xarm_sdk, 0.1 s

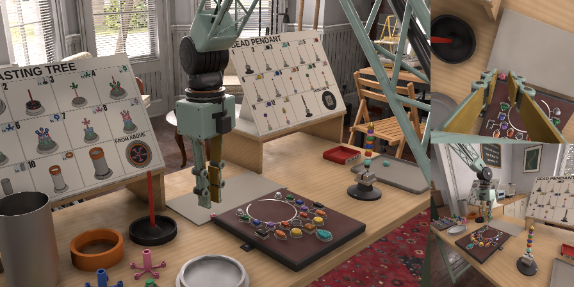R 776 -168 67, -2 0 -100, 17 -99 0, 26. Base. Camera 7 457 559, 72 -60 -34, -65 -76 -2
arm.set_servo_cartesian([775.8, -167.9, 67.1, 179.9, 1.0, 9.7])
arm.set_gripper_position(124)
base.move(0.0, 0.0, 0.0)

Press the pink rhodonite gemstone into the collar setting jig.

arm.set_servo_cartesian([778.0, -168.0, 63.7, 180.1, -0.2, 10.2])
base.move(0.1, 0.1, 0.0)
